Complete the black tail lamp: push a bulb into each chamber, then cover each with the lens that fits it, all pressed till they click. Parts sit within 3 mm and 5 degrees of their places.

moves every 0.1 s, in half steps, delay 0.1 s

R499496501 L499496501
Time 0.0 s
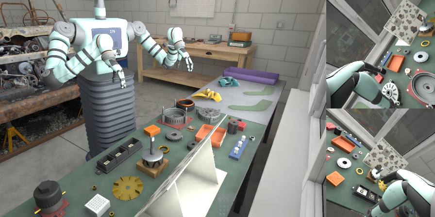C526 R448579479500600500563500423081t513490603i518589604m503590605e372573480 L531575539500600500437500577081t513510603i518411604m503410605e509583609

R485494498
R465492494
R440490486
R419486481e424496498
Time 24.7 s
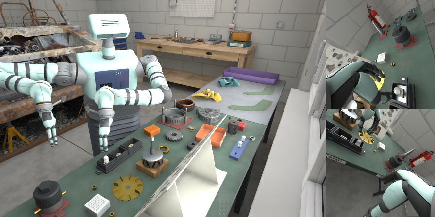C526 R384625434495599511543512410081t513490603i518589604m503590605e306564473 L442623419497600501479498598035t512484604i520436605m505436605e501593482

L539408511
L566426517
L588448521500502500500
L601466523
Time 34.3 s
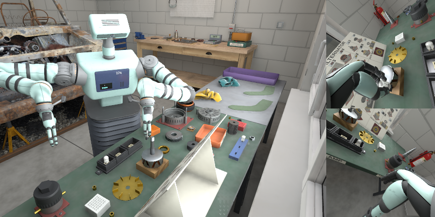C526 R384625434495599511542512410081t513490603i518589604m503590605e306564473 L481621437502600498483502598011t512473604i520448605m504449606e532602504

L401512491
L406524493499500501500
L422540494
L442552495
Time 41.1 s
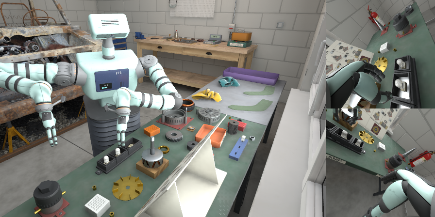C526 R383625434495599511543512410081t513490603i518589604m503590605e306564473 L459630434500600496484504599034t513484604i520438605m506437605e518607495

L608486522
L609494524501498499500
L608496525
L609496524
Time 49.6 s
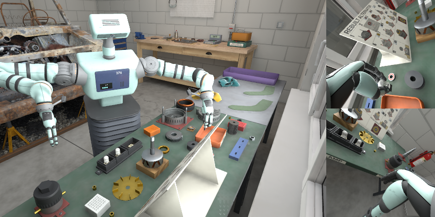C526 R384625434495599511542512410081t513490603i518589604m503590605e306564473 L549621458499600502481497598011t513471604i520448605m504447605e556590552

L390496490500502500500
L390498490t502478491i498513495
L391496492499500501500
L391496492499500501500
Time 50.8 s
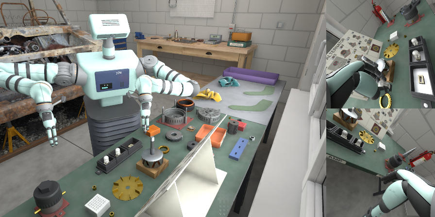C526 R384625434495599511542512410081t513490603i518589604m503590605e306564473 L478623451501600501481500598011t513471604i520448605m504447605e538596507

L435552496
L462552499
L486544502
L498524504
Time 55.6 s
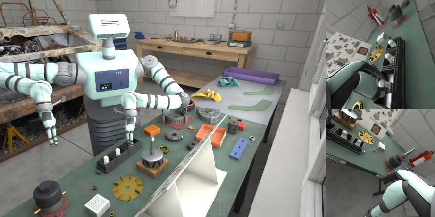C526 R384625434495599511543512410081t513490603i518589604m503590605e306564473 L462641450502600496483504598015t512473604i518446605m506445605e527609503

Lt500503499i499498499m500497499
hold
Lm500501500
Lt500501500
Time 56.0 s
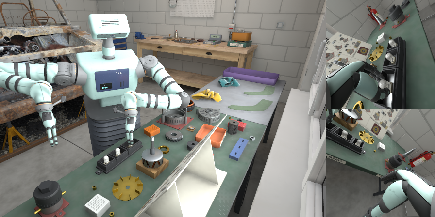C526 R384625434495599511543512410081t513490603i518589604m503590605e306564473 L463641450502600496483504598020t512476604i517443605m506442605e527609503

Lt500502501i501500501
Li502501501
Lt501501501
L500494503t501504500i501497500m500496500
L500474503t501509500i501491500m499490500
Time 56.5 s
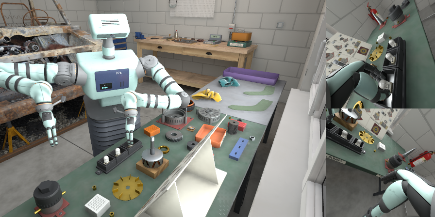C526 R384625434495599511542512410081t513490603i518589604m503590605e306564473 L463641450502600496483504598022t512478604i519444605m506444605e527609503

L500448503t500514500i501485500m499485500
L500428503t500517500i501483500m500483500
L500418503t500519500i500482500m500482500
L501428501t500519499i500485500m500483500
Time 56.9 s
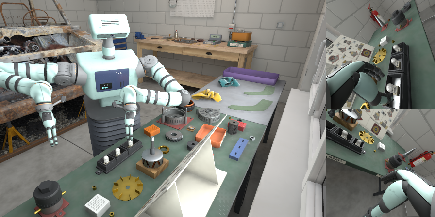C526 R384625434495599511542512410081t513490603i518589604m503590605e306564473 L462632450502600496483504598048t512490605i520430606m505430605e527604500

L501446501
L500470503i500494499
hold
hold
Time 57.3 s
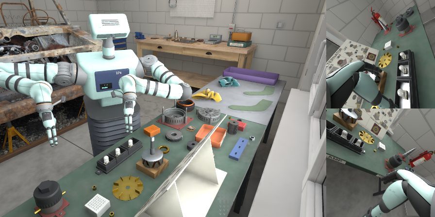C526 R384625434495599511542512410081t513490603i518589604m503590605e306564473 L462620450502600496483504598081t512509604i520414605m505413605e527594497

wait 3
L500498503
hold
hold
B500500501
B500500511
B500500528
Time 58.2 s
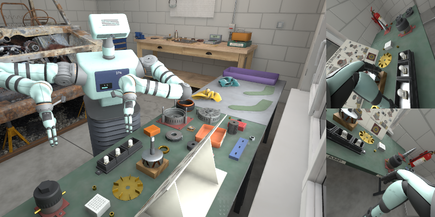C526 R384625434495599511543512410081t513490603i518589604m503590605e306564473 L462620450502600496483504598081t512509604i520413605m505413605e527595497

B500500544
B500500552
B500500551
B500500539
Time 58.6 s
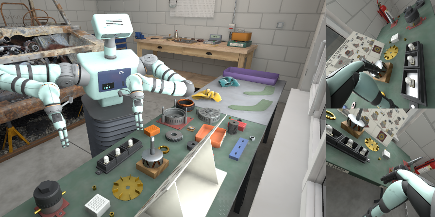C526 R398625431493599510553512416081t513490603i518589604m503590605e316564460 L474620456502600496471504596081t512509604i520413605m505413605e533595510

B500500521
hold
hold
hold
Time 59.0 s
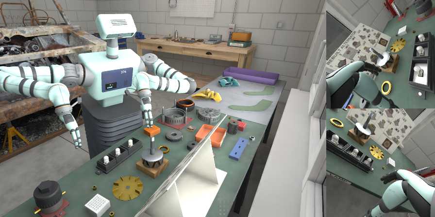C526 R407625430493599510559512420081t513490603i518589604m503590605e323564453 L482620461503600496464504593081t512509604i520413605m505413605e536595519

hold
hold
L519498510500492500500
L540498518500484500500
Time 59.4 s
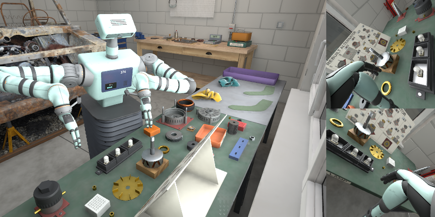C526 R407625430493599510559512420081t513490603i518589604m503590605e323564453 L481620461503600497464504593081t512509604i520413605m505413605e536595519

L558500523500476500500
L569500527500468500500
L573500529500464500500
L575500527500464500500e529484541
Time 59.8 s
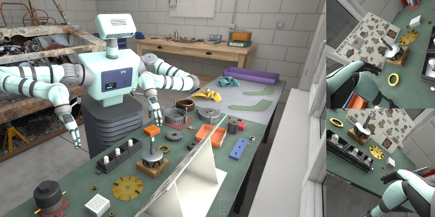C526 R407625430493599510559512420081t513490603i518589604m503590605e323564453 L495621466503600497445504584081t512509604i520413605m505413605e544590528

L576500529501464501500e526486544
L576500529501464501500e526482544
L576500529501464499500e521480542
L575500530501464499500e519482542
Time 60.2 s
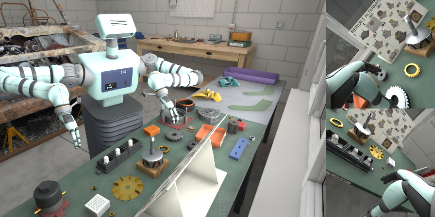C526 R407625430493599510559512420081t513490603i518589604m503590605e323564453 L512622472502600498425503566081t512509604i520413605m505413605e550586538

L575500530500464500500
L575500527500464500500
L575500527500464500500
L575500527500464500500
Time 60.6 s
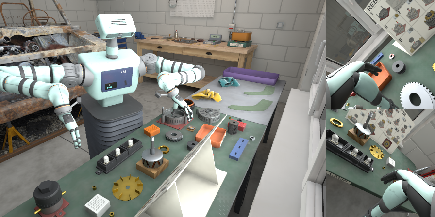C526 R407625430493599510559512420081t513490603i518589604m503590605e323564453 L528622478502600499410502543081t512509604i520413605m505413605e553582548

L575500527500464500500
L575500530500466500500e507494532
L575500530500466500500e505498530
L575500527500464500500
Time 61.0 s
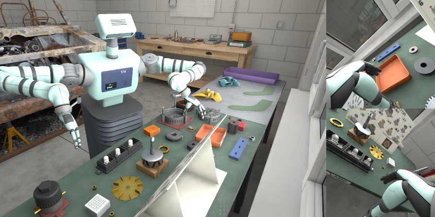C526 R407625430493599510559512420081t513490603i518589604m503590605e323564453 L543623483502600500402502520081t512509604i520413605m505413605e555579554

L575500527500464500500
L575502530500464500500
L573500529501464499500
L573500529500464497500
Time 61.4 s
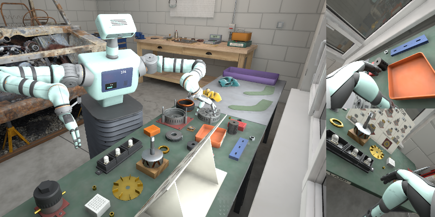C526 R407625430493599510559512420081t513490603i518589604m503590605e323564453 L562624490501600501401501489081t512509604i520413605m505413605e555577560

L575500527499466499500
L575500527500466500500
L575500530500464500500
L573500529499464499500
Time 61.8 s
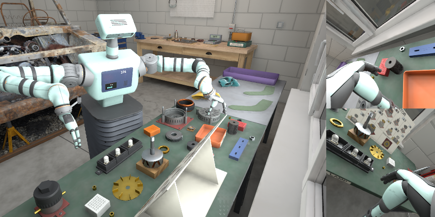C526 R407625430493599510559512420081t513490603i518589604m503590605e323564453 L579624495500600501407501463081t512509604i520413605m505413605e556576561

L573500529499464499500e499512487
L573502529499464499500
L573504526499466499500
L573506526499466499500
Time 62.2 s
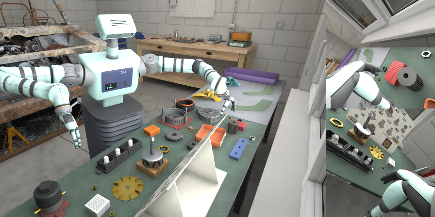C526 R407625430493599510559512420081t513490603i518589604m503590605e323564453 L593625501500600500419500441081t512509604i520413605m505413605e555577560

L568510526499468499500
L560514522499470499500
L541520517501480499500
L525526510501490499500
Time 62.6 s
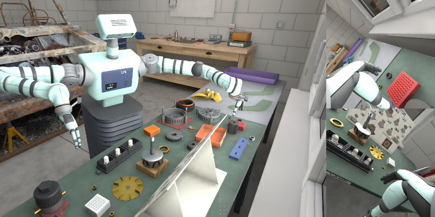C526 R407625430493599510559512420081t513490603i518589604m503590605e323564453 L610629507499600500438499422081t512509604i520413605m505413605e554581551

L510516505500496497500
L500504503
L497498503499500499500
hold
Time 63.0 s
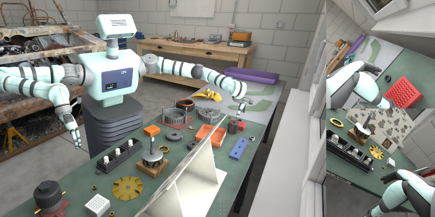C526 R407625430493599510559512420081t513490603i518589604m503590605e323565453 L612632507500600500440500420081t512509604i520413605m505413605e554582549

hold
hold
L497496500
hold
hold
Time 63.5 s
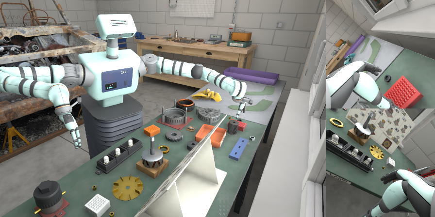C526 R407625430493599510559512420081t513490603i518589604m503590605e323564453 L612632507500600500440500420081t512509604i520413605m505413605e554582549

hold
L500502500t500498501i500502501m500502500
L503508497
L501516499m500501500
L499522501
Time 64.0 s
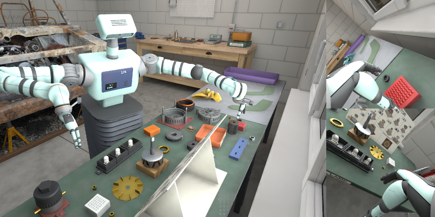C526 R407625430493599510559512420081t513490603i518589604m503590605e323564453 L613634507500600500440500420081t512508604i520414605m505414605e553583548

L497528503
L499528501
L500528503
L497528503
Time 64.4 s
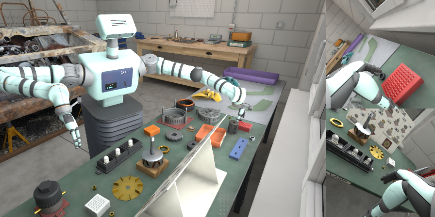C526 R407625430493599510559512420081t513490603i518589604m503590605e323564453 L613641507500600500440500420080t512507604i520415606m505414605e552587546

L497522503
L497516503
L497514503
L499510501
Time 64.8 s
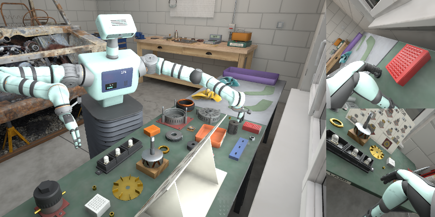C526 R407625430493599510559512420081t513490603i518589604m503590605e323564453 L613646507500600500440500420080t512507604i520415606m505414605e552589546

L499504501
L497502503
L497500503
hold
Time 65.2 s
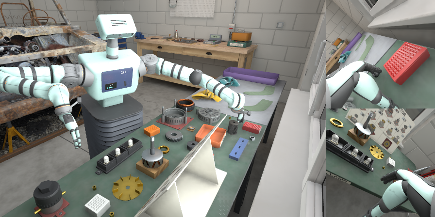C526 R407625430493599510559512420081t513490603i518589604m503590605e323564453 L613648507500600500440500420080t512507604i520415606m505414605e551590545

hold
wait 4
R492476494 L498484504t500498501
R485450486 L498470504t500491502i500502500m500504500
R477428480 L497452503t500498500i500500499m500502500
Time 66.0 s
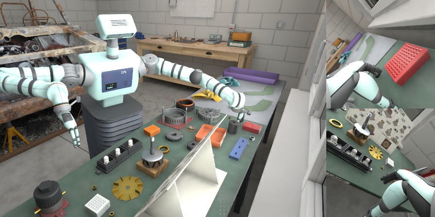C526 R406622429493599510559512420081t513490603i518589604m503590605e322566454 L613646507500600500440500420079t512506604i520415606m505414605e552589546

R472412474 L497434503t501494501i500501500m500503500
R471404473 L501418499t501484501i499507501m500508500
R472404471 L507410496t500503499i500501500m500499500
R472408471 L512406495m500498500
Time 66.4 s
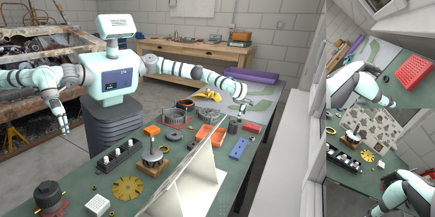C526 R401603423493599510559512420081t513490603i518589604m503590605e319570458 L614631506500600500440500420062t513495606i520419606m505420605e553584548

R475414474 L513408494
R480432480 L513414494
R485452486 L513424494i500499500
R492474494 L510440496
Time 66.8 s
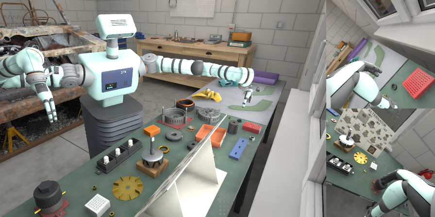C526 R396587418493599510559512420081t513490603i518589604m503590605e320567457 L617612505500600500440500420075t512504604i520417605m505417605e552575543

L506458498
R500496503 L501478501
L500492503500500500500
L498498504
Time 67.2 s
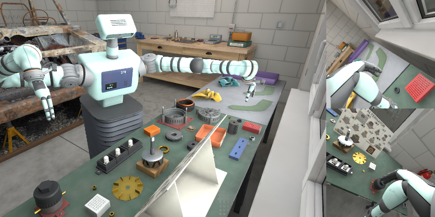C526 R395585417493599510559512420081t513490603i518589604m503590605e320566456 L619605504500600500440500420076t512505604i520416605m505417605e550570537

hold
R499498501
R500508500e503506495 L497510503e499514493
R500524500501500501500e506526492 L499528501501500501500e507540496
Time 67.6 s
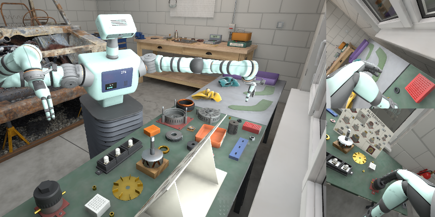C526 R395585417493599510559512420081t513490603i518589604m503590605e320566456 L619605504500600500440500420076t512505604i520416605m505417605e550570536

R501540499e509550486 L497546500e520566504
R503552497e509564486 L501556499e524580509
R503548500e506562489 L501550501e521574508
R498538504e506552489 L498536504e519560507
